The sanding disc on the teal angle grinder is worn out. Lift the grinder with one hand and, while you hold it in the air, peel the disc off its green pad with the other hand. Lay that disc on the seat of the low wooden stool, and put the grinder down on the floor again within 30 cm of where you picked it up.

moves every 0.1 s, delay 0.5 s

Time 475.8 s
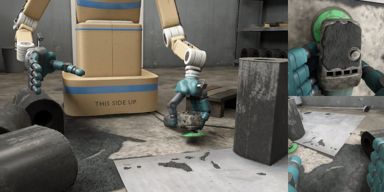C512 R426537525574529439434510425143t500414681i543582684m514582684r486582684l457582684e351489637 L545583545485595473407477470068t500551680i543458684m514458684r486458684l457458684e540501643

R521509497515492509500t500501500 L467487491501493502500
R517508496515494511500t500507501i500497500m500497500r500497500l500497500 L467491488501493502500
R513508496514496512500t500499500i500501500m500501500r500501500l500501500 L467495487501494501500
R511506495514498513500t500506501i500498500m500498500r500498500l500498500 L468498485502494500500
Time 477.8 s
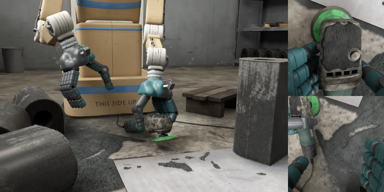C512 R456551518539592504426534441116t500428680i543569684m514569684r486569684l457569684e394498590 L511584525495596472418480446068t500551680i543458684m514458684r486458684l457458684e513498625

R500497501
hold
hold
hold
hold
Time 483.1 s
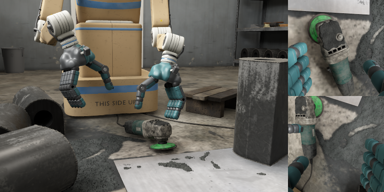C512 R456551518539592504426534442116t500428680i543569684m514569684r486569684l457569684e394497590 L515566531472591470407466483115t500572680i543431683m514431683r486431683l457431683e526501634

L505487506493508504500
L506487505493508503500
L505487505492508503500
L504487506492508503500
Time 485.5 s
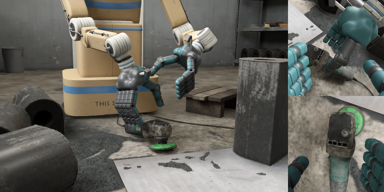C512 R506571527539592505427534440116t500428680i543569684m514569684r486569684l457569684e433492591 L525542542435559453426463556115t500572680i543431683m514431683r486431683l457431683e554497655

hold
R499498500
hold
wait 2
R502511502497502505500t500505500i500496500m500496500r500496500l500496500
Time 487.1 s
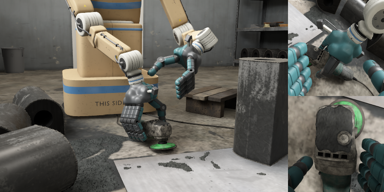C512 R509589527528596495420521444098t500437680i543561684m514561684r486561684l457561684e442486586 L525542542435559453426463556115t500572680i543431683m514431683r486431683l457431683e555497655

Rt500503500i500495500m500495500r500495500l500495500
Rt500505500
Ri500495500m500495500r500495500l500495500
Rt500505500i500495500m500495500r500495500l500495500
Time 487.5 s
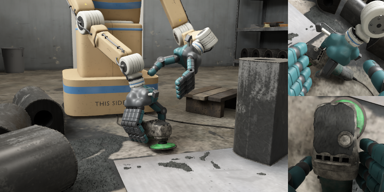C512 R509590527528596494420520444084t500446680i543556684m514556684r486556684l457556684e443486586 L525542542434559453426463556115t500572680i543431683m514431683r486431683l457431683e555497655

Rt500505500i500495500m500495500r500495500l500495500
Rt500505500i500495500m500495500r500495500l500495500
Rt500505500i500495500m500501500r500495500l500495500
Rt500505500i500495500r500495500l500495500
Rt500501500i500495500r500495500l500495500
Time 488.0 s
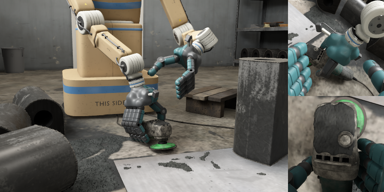C512 R509590527528596494420520444077t500449680i543552684m514552684r486552684l457552684e443486586 L525542542434559453426463556115t500572680i543431683m514431683r486431683l457431683e555497655

R499497501t500499500i500495500r500495500l500495500
Rt500499500i500495500r500495500l500495500
Ri500495500r500495500l500495500
Ri500495500r500495500l500495500
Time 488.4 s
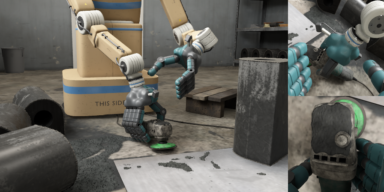C512 R509590527528596494420520444068t500453680i543547684m514547684r486547684l457547684e443486586 L525542542434559453426463556115t500572680i543431683m514431683r486431683l457431683e555497655

Ri500495500r500495500l500495500
Ri500495500r500495500l500495500
Ri500495500r500495500l500495500
Ri500494500r500494500l500494500
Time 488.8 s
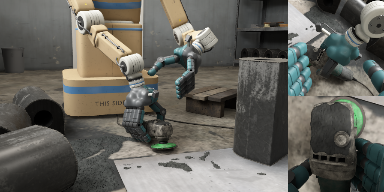C512 R509590527528596494420520444068t500452680i543546684m514546684r486546684l457546684e443485585 L525542542434559453426463556115t500572680i543431683m514431683r486431683l457431683e555497655

hold
hold
Rt500501500i500494500r500494500l500494500
hold
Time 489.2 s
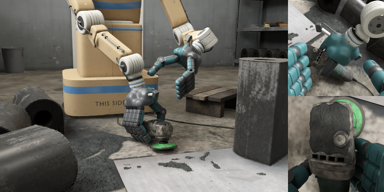C512 R509590527528596494420520444067t500452680i543544684m514544684r486544684l457544684e443485585 L525542542434559453426463556115t500572680i543431683m514431683r486431683l457431683e555497655

hold
Rt500501500i500494499
Rr500494499l500494499
Ri500499499m500499499r500499499l500499499
Rt500510499i500495499m500495499r500495499l500495499
Rt500520496i500491498m500492498r500491498l500491498
Rt500527494i500488498m500488498r500488498l500488498
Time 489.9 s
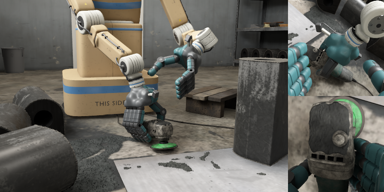C512 R509590527528596494420520444066t500451680i543543684m514543684r486543684l457543684e443485585 L525542542434559453426463556115t500572680i543431683m514431683r486431683l457431683e555497655

hold
Rt500525494i500487498m500487498r500488498l500488498
hold
hold
hold
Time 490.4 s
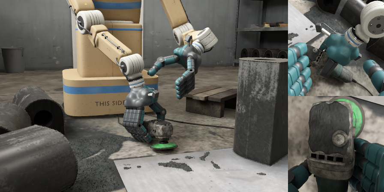C512 R509590527528596495420520444062t500454680i543541683m514541683r486541683l457541683e443485585 L525542542434559453426463556115t500572680i543431683m514431683r486431683l457431683e555497655

hold
R500494501
R500493502
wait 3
R498485502499500496500 L501496503497501500500t500501500i500499500m500499500r500499500l500499500
R497476504498500491500 L503494504494503501500t500506500i500494500m500494500r500494500l500494500
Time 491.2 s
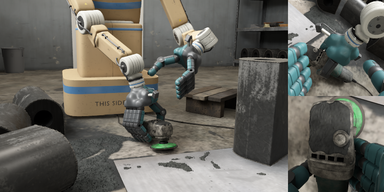C512 R509590527528596495420520444061t500455680i543541683m514541683r486541683l457541683e443486586 L525542542434559453426463556115t500572680i543431683m514431683r486431683l457431683e555497655

R495470506498500487500 L505491505491505501500
R493465508499499484500 L506490506488507501500i500495500m500495500r500495500l500495500
R491466508500498482500 L506489507487507501500
R492471508502498481500 L507488507486507502500
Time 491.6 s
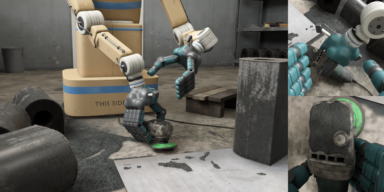C512 R509590528528596495420520444061t500455680i543541683m514541684r486541683l457541683e441488588 L525542542434559453426463557115t500572680i543431683m514431683r486431683l457431683e555497656

R493476508504497480500 L507489507487508502500
R492478508504497480500 L507489507487508502500
R492479508504496481500 L506488506486508502500
R493480509505495481500 L507488507486508502500
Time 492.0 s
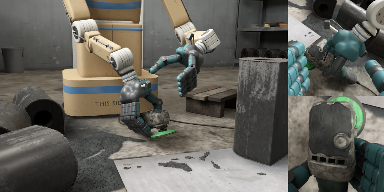C512 R507579531546588493426535442061t500455680i543541684m514541684r486541684l457541684e429498603 L527539544430551451432471568126t500577681i543426684m514426684r486426684l457426684e559495659

R493481509506495481500 L507488507486508502500
R492482510506495482500 L506489506487507501500
R493473509505495484500 L506489506487507501500
R495457509505494489500 L506488506486508502500
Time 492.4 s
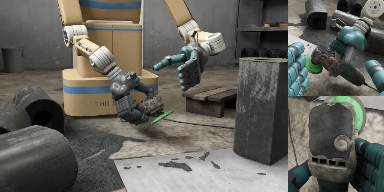C512 R504571535569572499441556441060t500455679i543541684m514542684r486541684l457541684e418502605 L530534547423539450441485579127t500577681i543425684m514425684r486425684l457425684e563493660

R496448512506491491500t500522496i500485497m500487498 L507488506486508502500
R496453516507488490500 L506488506487508502500
R496462518508487488500i500487498 L506489507487508501500
R497468518508486487500 L506488506487508501500
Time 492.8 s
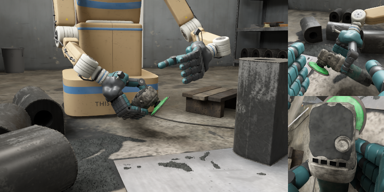C512 R501565539585551509463572442060t500456679i543542684m514542684r486542684l457542684e409502603 L533530550416527453451501587127t500578681i543425684m514425684r486425684l457425684e566491659

R497471519509486488500 L506487506487508502500
R497474520509486488500 L506487506487508502500
R496476520509486488500 L506488506487508501500
R496477520509487489500t500522495 L505489505488507501500
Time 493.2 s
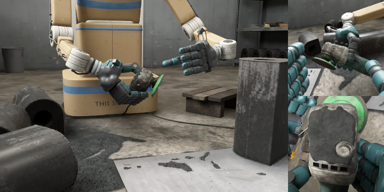C512 R499547545589537525482581444060t500456679i543542684m514542684r486542684l457542684e406502601 L536525553410516458461518590127t500578681i543425684m514425684r486425684l457425684e568490654

R497479519509488491500 L504490505489506501500
R497481517509490493500 L504491504491505501500
R498485513508493496500 L503493503494504501500
R499490507506496499500
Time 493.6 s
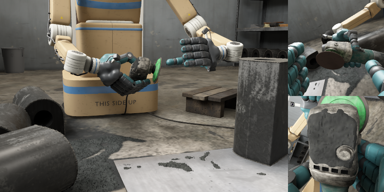C512 R497537553587518545509586450060t500458679i543543684m514543684r486543684l457543684e407500594 L539520555406506467471536589127t500578681i543425684m514425684r486425684l457425684e570488648

R500493502 L499497502499501500500
R499494500504499502500
hold
L493500499500499500500t500496500i500505500m500505500r500505500l500505500
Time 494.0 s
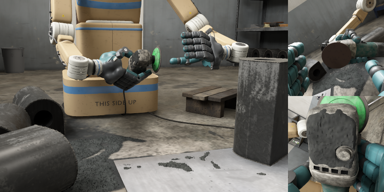C512 R496531561580502559528587459059t500459679i543543684m514543684r486543684l457543684e410498592 L541517557403500474478549584127t500578680i543425684m514425684r486425684l457425684e570487643

L480504497500497502500t500495501i500502500m500502500r500502500l500502500
L468506495499496504500t500499500
L461506493499496504500t500497500i500502500m500502500r500502500l500502500
L462502492499497503500t500489501i500505501m500505501r500505501l500505501
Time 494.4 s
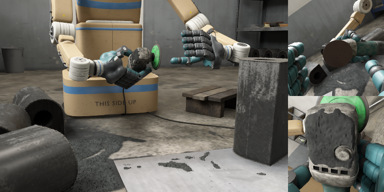C512 R496530562579500561530586460059t500459679i543543684m514544684r486543684l457543684e411498591 L541517558403499476479550584127t500578680i543425684m514425684r486425684l457425684e570486643

L466500493t500499500i500501500m500501500r500501500l500501500
L472499493500499500500t500493500i500503500m500503500r500503500l500503500
L478498494500499500500t500503499i500500499m500500499r500500499l500500499
L485497497
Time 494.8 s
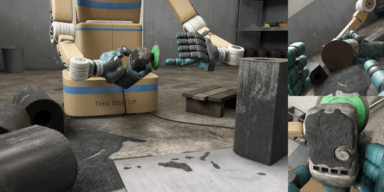C512 R496530562579500561530587460059t500459679i543543684m514544684r486543684l457543684e411498591 L532519555404496472474550582122t500575681i543427684m514427684r486427684l457427684e563492645

L493497499i500499500m500499500r500499500l500499500
hold
Lt500502500
hold
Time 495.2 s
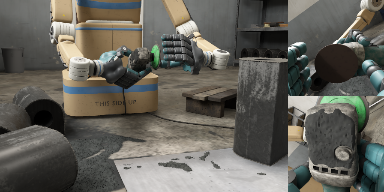C512 R496530562579500561530587460059t500459679i543543684m514544684r486543684l457543684e411498591 L518520552405493470471550582113t500569681i543431684m514431684r486431684l457431684e556496646

R500494500 Lt500495500i500505500m500505500r500505500l500505500
Lt500495500
R500494500505499503500 Li500505500m500505500r500505500l500505500
Lt500495500i500505500m500505500r500505500l500505500
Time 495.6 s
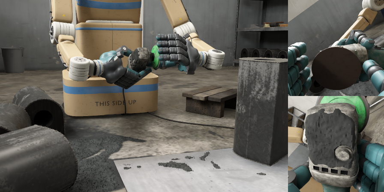C512 R496530562579500561530587460059t500459679i543543684m514544684r486543684l457543684e411498591 L516520551405493469470550582117t500573680i543430684m514430684r486430684l457430684e555496646

R500494501506499503500 Lt500495500i500505500m500505500r500505500l500505500
Lt500495500i500505500m500505500r500505500l500505500
Lt500495500i500505500m500505500r500505500l500505500
Lt500495500i500505500m500505500r500505500l500505500
Lt500499500i500505500m500505500r500505500l500505500
Li500505500m500505500r500499500l500505500
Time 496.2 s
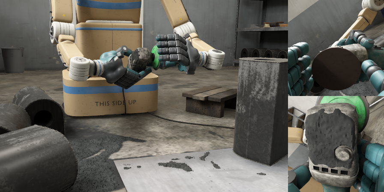C512 R496530562579500561530587461059t500459679i543543684m514544684r486543684l457543684e411498591 L516520551405493469470550582106t500568680i543436683m514436683r486436683l457436683e555496646

R499495500 Li500505500m500505500l500505500
Li500505500m500505500r500498500l500505500
hold
Li500505500m500505500l500505500
R499494500503500502500 Lt500499500
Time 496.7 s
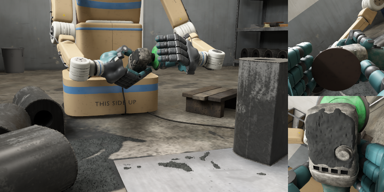C512 R496530562579500562529588463059t500459679i543543684m514544684r486543684l457543684e411498591 L516520551405493469470550582097t500565680i543443683m514443683r486443683l457443683e555496646

Li500505500m500505500l500505500
R500495500
R500495500 Lt500497500i500501500m500501500r500501500l500501500
Lt500492501i500503500m500503500r500502500l500503500
Lt500488500i500504500m500504500r500504500l500504500
Lt500487500i500505500m500505500r500505500l500505500
Lr500506500
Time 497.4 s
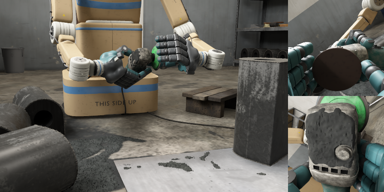C512 R496530562579500561529588463059t500459679i543543684m514544684r486543684l457543684e411498591 L516520551405493469470550581096t500566680i543444684m514444684r486444684l457444684e555496646

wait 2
L501498501500502499500
L503498501500504498500
L505497501501505497500
L505497501501506496500t500489500i500506500m500506500r500507500l500506500
L507498502500506496500
L509498502500506496500
L511498504501504497500
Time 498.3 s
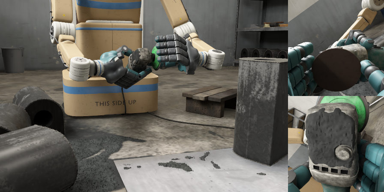C512 R496530562579500561529588463059t500459679i543543684m514544684r486543684l457543684e411498591 L516520551405494471472550582091t500562680i543445684m514445684r486445684l457445684e555496645

L514498505500503499500
L517499506
L517498505
L511498504500500499500
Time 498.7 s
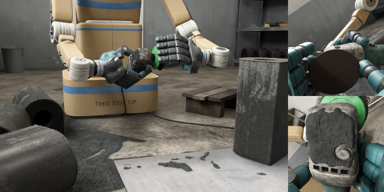C512 R496530562579500561529588463059t500459679i543543684m514544684r486543684l457543684e411498591 L519520552402499479481550584088t500561680i543447684m514447684r486447684l457447684e558493640

hold
hold
hold
hold
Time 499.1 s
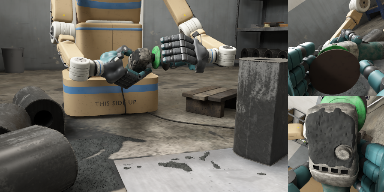C512 R496530562579500561529588463059t500459679i543543684m514544684r486543684l457543684e411498591 L525520554402500483485550585088t500561680i543447684m514447684r486447684l457447684e562491638

L506497504503498496500
L514497508507495491500
L521498515509493488500
L523499520509493487500
L525501526509493486500
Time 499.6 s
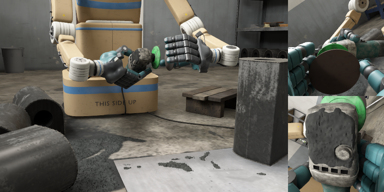C512 R496530562579500561529588463059t500459679i543543684m514544684r486543684l457543684e411498591 L527520554402501483486550585088t500561680i543447684m514447684r486447684l457447684e563490638

L525502529509493486500
L525503532509492486500
L526504534509492487500
L527505537509493487500
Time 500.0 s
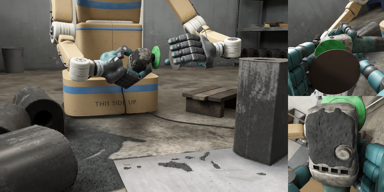C512 R496530562579500561529588463059t500459679i543543684m514544684r486543684l457543684e411498591 L535521560405519476486542590088t500561680i543447684m514447684r486447684l457447684e571488652

L527505538509493487500
L526506540510493486500
L527508542510493486500
L527509542509493487500
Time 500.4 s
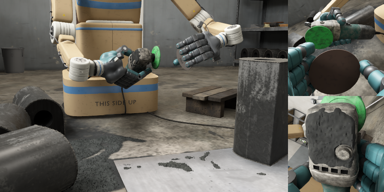C512 R496530562579499561529588463059t500459679i543543684m514544684r486543684l457543684e411498591 L546523573415542470483532593088t500561680i543447684m514447684r486447684l457447684e582477672

L527509543509493487500
L526510544509493486500
L526510544509494487500
L526511544509494487500
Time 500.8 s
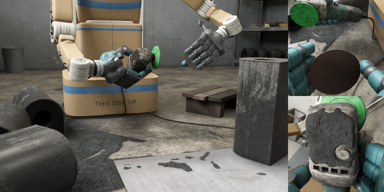C512 R496530562579499561529588463059t500459679i543543684m514544684r486543684l457543684e411498591 L558528590429563469478522595088t500561680i543447684m514447684r486447684l457447684e591458688

L525512543510493487500
L524513543509494487500
L524514543509494487500
L524516542509494487500
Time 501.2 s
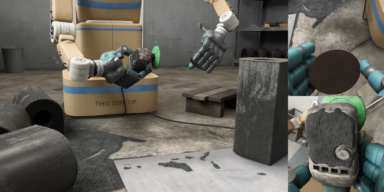C512 R496530562579499561529588463059t500459679i543543684m514544684r486543684l457543684e411498591 L569533609446579472471514595088t500561680i543447684m514447684r486447684l457447684e597434696

L523517542509494488500
L522520541509494488500
L522523539509494487500
L520526536508494488500
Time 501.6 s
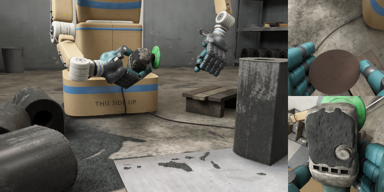C512 R496530562579499561529588463059t500459679i543543684m514544684r486543684l457543684e411498591 L580541627465591479464507593088t500561680i543447684m514447684r486447684l457447684e599418696

L517527532508494489500
L513528525507495490500
L508527517505497492500
L504524510504498494500
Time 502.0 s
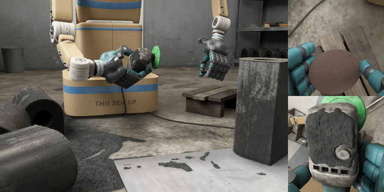C512 R496530562579500561529588463059t500459679i543543684m514544684r486543684l457543684e411498591 L590551645483598489456502590088t500561680i543447684m514447684r486447684l457447684e595421704

L501519505503498496500
L500509501
hold
hold
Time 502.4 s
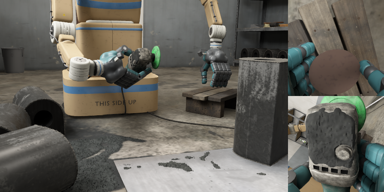C512 R496530562579500561529588463059t500459679i543543684m514544684r486543684l457543684e411498591 L596563656496600497450500587088t500561680i543447684m514447684r486447684l457447684e586437714

L499499500
R499495500502500502500 Lt500491500i500504500m500504500r500504500l500504500
R497498495500504505500 Lt500497500i500501500m500501500r500501500l500501500
R494501489497508508500 Lt500501500i500499500m500499500r500499500l500499500
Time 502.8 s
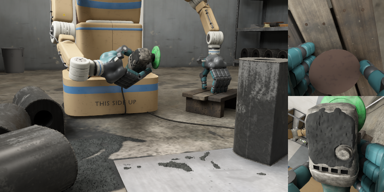C512 R496530562579500561529588463059t500459679i543543684m514544684r486543684l457543684e411498591 L597569657500600500448500586088t500561680i543447684m514447684r486447684l457447684e581446716

R492504486494512509500 Lt500501500i500498500m500498500r500498500l500498500
R492506485493513510500 Lt500501500i500498500m500498500r500497500l500498500
R491509486492514510500 Lt500502500i500497500m500497500r500497500l500497500
R492510486491514510500 Lt500505500i500492500m500492500r500492500l500492500
R491513487491514510500 Lt500511500i500485500m500485500r500485500l500485500
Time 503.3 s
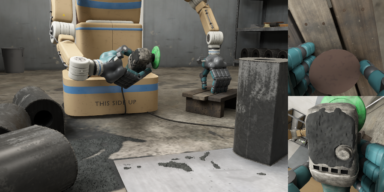C512 R495531560582504558524588460059t500459679i543543684m514544684r486543684l457543684e408499593 L597569657500600500448500586089t500562680i543447684m514447684r486447684l457447684e581446716

R492516487491514510500 L500498499t500509500i500484499m500484499r500484499l500484499
R491524488490514510500 L500494500t500504500i500490499m500487499r500487499l500487499
R493531488490513510500 L500488500i500498500m500497500r500497500l500496500
R496538489492510509500 L500482500499500499500t500499500i500503500m500502500r500502500l500502500
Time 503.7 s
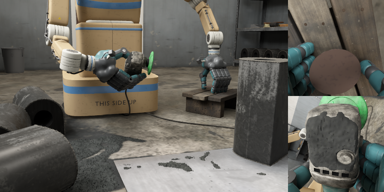C512 R492535554590521539504585447059t500459679i543543684m514543684r486543684l457543684e400502603 L597569657500600500448500586094t500564680i543445683m514445683r486445683l457445683e581446716

R501537489494508508500 L501478501498500498500m500504500r500504500l500504500
R505527488496507512500 L501474501497500497500m500503500r500503500l500503500
R508514486496506517500 L500472501495500496500
R510508484496506519500 L499473501494500495500
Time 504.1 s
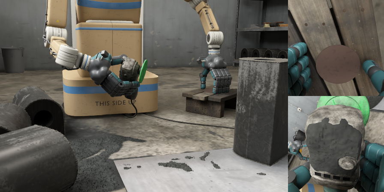C512 R489545548591537517480576438058t500459679i543543684m514543684r486543684l457543684e397504612 L597568657500600500448500586117t500571680i543429683m514429683r486429683l457429683e582443716

R509509483495506520500 L499477501494500495500
R509510484495505521500 L500481501494500494500
R508510484494504522500 L499484501494500495500
R507512483493503522500 L499485502494500495500
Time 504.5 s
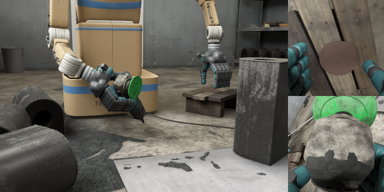C512 R491561543586550504463569438058t500459679i543543684m514543684r486543684l457543684e403504613 L597559657503600497448505586113t500571680i543432683m514432683r486432683l457432683e589427713

R507514482492501522500 L499486502494500495500
R507515483493499522500i500489497m500489497 L499487502494500495500
R505516483493498522500 L499488501494500495500
R503517484493497520500 L499488501493500494500
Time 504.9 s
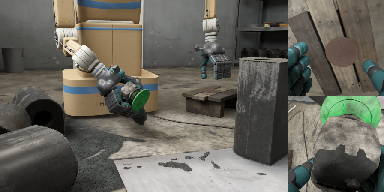C512 R496566537570571498441557443059t500457679i543541684m514542684r486541684l457541684e414503610 L597550657511599488449516585113t500571680i543432683m514432683r486432683l457432683e593413709

R501516487493495518500 L499488501493500494500
R500514491494494514500i500490498m500491498 L499489502493500494500
R498512494496493510500 L500490501494500495500
R495507495495493507500 L500493501496500497500
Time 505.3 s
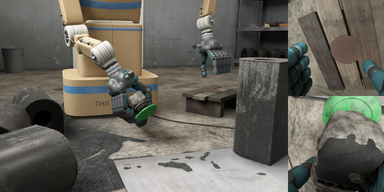C512 R501574531549587497425540448061t500455679i543541684m514541684r486541684l457541684e427498600 L597546658518596479451527583113t500571680i543432683m514432683r486432683l457432683e593407708

hold
hold
hold
R494497499499498503500
